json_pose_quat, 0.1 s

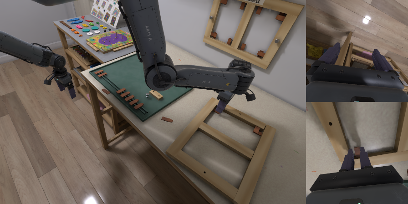R 350 -517 834, 0 0 -100, -100 9 0, 21. L 60 269 694, 0 0 -100, 0 100 0, 94. Base. Camera -306 -559 1395, 61 38 -69, 58 -81 6
{"right": {"position": [0.350, -0.517, 0.834], "rotation": [0.001, -0.675, 0.737, -0.001], "gripper": 0.021}, "left": {"position": [0.060, 0.269, 0.694], "rotation": [0.000, 0.000, -1.000, 0.000], "gripper": 0.094}, "base": [0.000, 0.000, 0.000]}

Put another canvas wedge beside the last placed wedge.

{"right": {"position": [0.347, -0.489, 0.859], "rotation": [0.001, -0.649, 0.760, -0.001]}, "left": {"position": [0.061, 0.269, 0.694]}}
